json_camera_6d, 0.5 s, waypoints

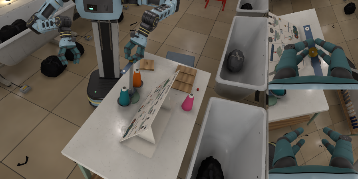R -363 -158 1054, 14 98 15, -69 20 -70, 50, tips 18 -33 131, 19 33 131, -19 33 131, -19 -33 131. L -20 -163 970, -46 86 23, -74 -51 43, 2, tips 19 12 128, 19 -7 126, -19 -20 131, -19 20 131. Base. Camera 942, 3 -67 -74
{"right": {"position": [-0.363, -0.158, 1.054], "rotation": [0.714, 0.007, -0.700, -0.687, 0.202, -0.699], "gripper": 0.050, "thumb": [0.018, -0.033, 0.131], "index": [0.019, 0.033, 0.131], "middle": [-0.019, 0.033, 0.131], "ring": [-0.019, -0.033, 0.131]}, "left": {"position": [-0.020, -0.163, 0.970], "rotation": [-0.488, -0.026, -0.872, -0.744, -0.511, 0.431], "gripper": 0.002, "thumb": [0.019, 0.012, 0.128], "index": [0.019, -0.007, 0.126], "middle": [-0.019, -0.020, 0.131], "ring": [-0.019, 0.020, 0.131]}, "base": [0.000, 0.000, 0.000]}

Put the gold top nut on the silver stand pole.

{"right": {"position": [-0.363, -0.157, 1.054], "rotation": [0.715, 0.007, -0.699, -0.686, 0.201, -0.699], "gripper": 0.050, "thumb": [0.018, -0.033, 0.131], "index": [0.019, 0.033, 0.131], "middle": [-0.019, 0.034, 0.131], "ring": [-0.019, -0.034, 0.131]}, "left": {"position": [-0.021, -0.162, 0.971], "rotation": [-0.488, -0.024, -0.872, -0.744, -0.512, 0.430], "gripper": 0.046, "thumb": [0.019, 0.031, 0.131], "index": [0.019, -0.031, 0.131], "middle": [-0.019, -0.032, 0.131], "ring": [-0.019, 0.032, 0.131]}, "base": [0.000, 0.000, 0.000]}
